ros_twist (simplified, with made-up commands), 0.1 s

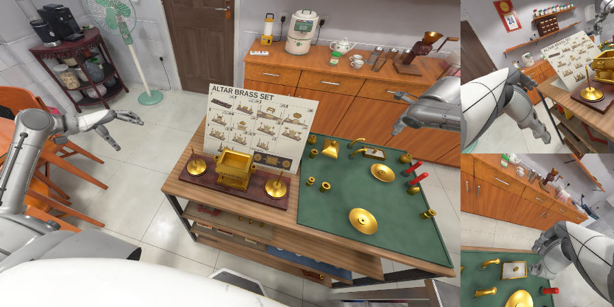R 815 -437 166, -1 1 -100, 87 -50 -1, 28, tips 15 29 134, 26 73 136, 7 73 135, -11 43 71. L 467 523 177, 25 -38 -89, -88 30 -37, 104, tips 9 10 133, 25 -112 135, 6 -113 135, -11 -113 131. Base. Camera 128 24 651, 60 19 -78, 30 -95 0

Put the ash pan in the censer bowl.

right_twist: {linear: {x: 0.006, y: -0.001, z: -0.155}, angular: {x: 0.00, y: 0.00, z: 0.00}}
right_gripper: {position: 0.028}
right_thumb: {thumb_x: 0.000, thumb_y: 0.000, thumb_z: 0.000}
right_index: {index_x: 0.000, index_y: 0.000, index_z: 0.000}
right_middle: {middle_x: 0.000, middle_y: 0.000, middle_z: 0.000}
right_ring: {ring_x: 0.000, ring_y: 0.000, ring_z: 0.000}
left_twist: {linear: {x: 0.000, y: 0.000, z: 0.000}, angular: {x: 0.00, y: 0.00, z: 0.00}}
left_gripper: {position: 0.104}
left_thumb: {thumb_x: 0.000, thumb_y: 0.000, thumb_z: 0.000}
left_index: {index_x: 0.000, index_y: 0.000, index_z: 0.000}
left_middle: {middle_x: 0.000, middle_y: 0.000, middle_z: 0.000}
left_ring: {ring_x: 0.000, ring_y: 0.000, ring_z: 0.000}
cmd_vel: {linear: {x: 0.000, y: 0.000}, angular: {z: 0.00}}
